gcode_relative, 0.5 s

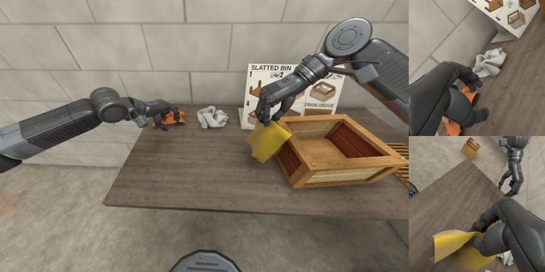R 493 -168 206, 0 0 -100, -11 99 0, 0, tips 13 34 124, 20 49 125, 5 49 125, -10 43 56, -22 42 51. L 575 160 122, 24 -18 -95, -76 57 -30, 40, tips 15 -19 124, 24 -74 125, 6 -74 125, -10 -40 66, -21 -39 59. Base. Head 3 35. Camera 163 4 468, 71 4 -70, 5 -100 -1

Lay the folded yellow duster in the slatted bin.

T1 G91 G1 X3.2 Y-49.4 Z-6.9 A-0.4 B-0.1 C0.5 S0.0
T2 G91 G1 X0.0 Y0.0 Z0.0 A0.0 B0.0 C0.0 S40.2
